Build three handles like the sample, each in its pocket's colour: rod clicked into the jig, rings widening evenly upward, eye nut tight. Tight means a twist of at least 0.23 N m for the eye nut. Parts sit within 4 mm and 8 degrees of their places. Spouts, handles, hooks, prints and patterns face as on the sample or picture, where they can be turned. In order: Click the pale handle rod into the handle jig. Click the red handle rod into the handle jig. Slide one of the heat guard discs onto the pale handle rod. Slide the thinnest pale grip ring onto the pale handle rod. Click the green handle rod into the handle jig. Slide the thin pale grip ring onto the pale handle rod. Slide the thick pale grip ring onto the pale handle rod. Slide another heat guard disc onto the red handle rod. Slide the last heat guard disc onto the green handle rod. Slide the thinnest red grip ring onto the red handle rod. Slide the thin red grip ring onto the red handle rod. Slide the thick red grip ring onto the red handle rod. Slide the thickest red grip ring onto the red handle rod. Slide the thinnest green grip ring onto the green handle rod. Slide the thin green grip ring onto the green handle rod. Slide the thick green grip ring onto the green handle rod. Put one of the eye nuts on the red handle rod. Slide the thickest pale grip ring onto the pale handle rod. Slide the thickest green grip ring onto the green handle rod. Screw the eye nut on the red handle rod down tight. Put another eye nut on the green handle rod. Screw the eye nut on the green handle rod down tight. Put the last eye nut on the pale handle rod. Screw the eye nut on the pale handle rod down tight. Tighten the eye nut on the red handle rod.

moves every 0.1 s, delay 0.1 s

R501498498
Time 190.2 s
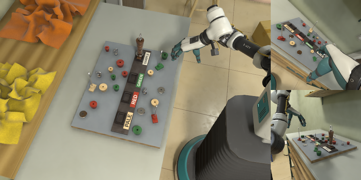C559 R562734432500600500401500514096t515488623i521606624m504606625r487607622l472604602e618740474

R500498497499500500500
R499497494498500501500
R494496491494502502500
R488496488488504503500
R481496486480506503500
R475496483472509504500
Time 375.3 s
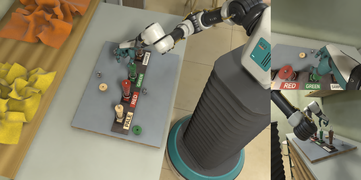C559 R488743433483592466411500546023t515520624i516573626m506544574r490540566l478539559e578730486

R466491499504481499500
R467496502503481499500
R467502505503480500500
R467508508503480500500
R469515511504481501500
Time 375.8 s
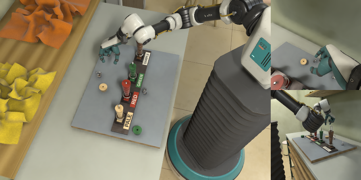C559 R471741434496595468401501513025t515519624i515575626m506543574r490540566l478539559e565722486

R470522514503481501500
R473532516503481501500
R475540518502481501500
R480547517501481500500
R484547515499483500500
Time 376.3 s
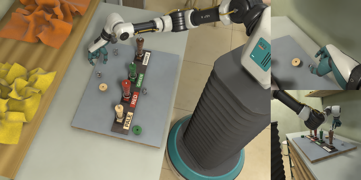C559 R457756442506596473402500479025t515519624i515575626m506543574r490540566l478539559e557720478

R491536508498487500500
R497521503498491500500
R501508500
hold
R503498499500500501500
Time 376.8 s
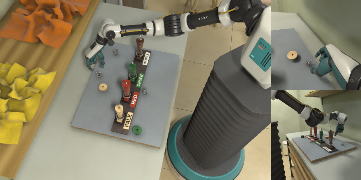C559 R453770445512595471407500463025t515519624i515575626m506543574r490540566l478539559e550719469

hold
hold
hold
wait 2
R503497501
hold
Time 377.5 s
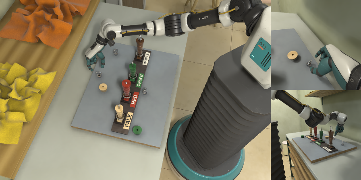C559 R453770445511595471407500463025t515519624i515575626m506543574r490540566l478539559e550719469

hold
hold
R503504497
R504511494500499499500
R505517492
R504518492
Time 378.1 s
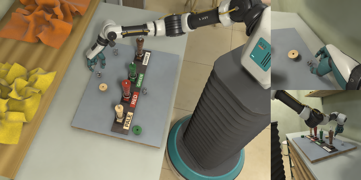C559 R454772444512595471407500463025t515519624i515575626m506543574r490540566l478539559e551720469

R504518494
R503515496t500505500i500495500
R503509497
R502504498i500495500
R502501499t500504500i500495500
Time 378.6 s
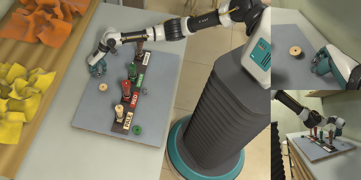C559 R455781442513595471407501462020t515522624i516571626m506543574r490540566l478539559e551721464

Ri500495500
Rt500504500i500495500
Rt500504500i500494500
Rt500504500i500494500
Rt500504500i500494500
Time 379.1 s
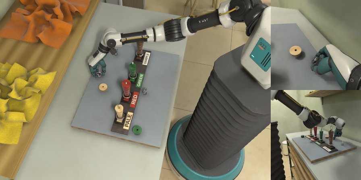C559 R455782442512595471407501462011t515527624i516564626m506543574r490540566l478539559e550722464

Rt499500500i500497499
Rt500504499i500494498m500500499
Rt501507498i501492497m500500497r500500497l501500497
R502494499t501508498i501493498
R503488498501499500500m500500497r500500497
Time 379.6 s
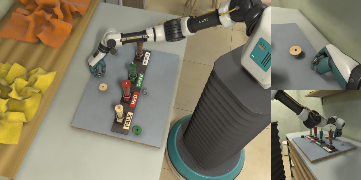C559 R455782442512595471407501462008t515529624i516560625m506543573r490540565l479539559e550722464

R507477494t500505499i500496499m500500497r500500497l500500498
R514467489500498501500m500500497r500501498l500501498
R520460483499497501500m500500497
R525457478499497500500i501495499
R527458474500496499500
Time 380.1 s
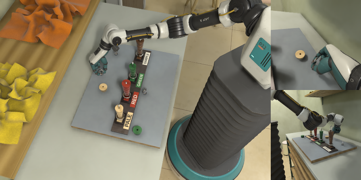C559 R460771438512595472408500460008t515529624i515561626m506544569r490541561l479540555e556723472

R527460473500496499500t501506499i501494499r500501499
R527461471500495500500i501493498m500500499l500500499
R528463470500495500500t501508498i501492497r500501498
R531465468500494500500m500501498l500501499
R532468468499494499500r500500498l500501499
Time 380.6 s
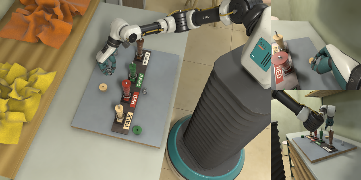C559 R473751425514595474412500453008t515529624i516560626m506544567r490542559l478540554e560722480

R534472469499494499500m500500498l500501499
R536478470500495500500i501492498
R532485475500497500500
R524492482
R514497490
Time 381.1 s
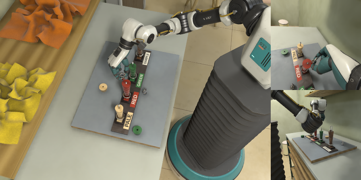C559 R490739410516595475416500446008t515529624i515560626m506544565r490542558l478541553e563725479

Rt500505499i501494499
R502498499i501495499m500500502r500500501l501499501
Rr500500502
Rm500500502l501499502
Rm500500502
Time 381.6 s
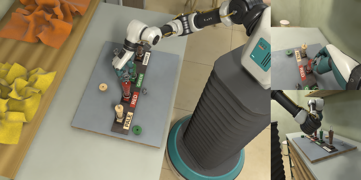C559 R494739408517595474416500446008t515529624i516561626m506544566r490542559l479541553e564726478

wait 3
R500499499
R500499498
R500499498
hold
hold
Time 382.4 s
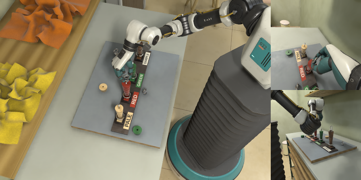C559 R493739408517595474416500446008t515529624i516561626m506544568r490542560l479540555e564727477

hold
R500499499500502500500
R500500499500505500500
R500501498500508500500
R500502498500510500500
R500503499500508500500
